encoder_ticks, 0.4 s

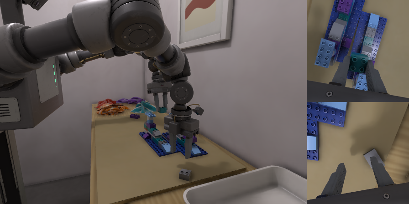R joints 108 23 -126 88 -62 17 -57, 582 -241 76, 0 0 -100, 52 -85 0, 49. L joints 109 3 -109 75 -64 24 -92, 591 3 172, 4 -20 -98, -98 -19 0, 31. Torso joints 659. Base. Camera 362 -729 361, 24 95 -20, 97 -25 -1
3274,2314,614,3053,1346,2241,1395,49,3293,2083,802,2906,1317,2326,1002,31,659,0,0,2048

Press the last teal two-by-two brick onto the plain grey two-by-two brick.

3262,2359,622,3043,1329,2228,1119,49,3236,1980,795,2844,1348,2291,1030,0,658,0,0,2048
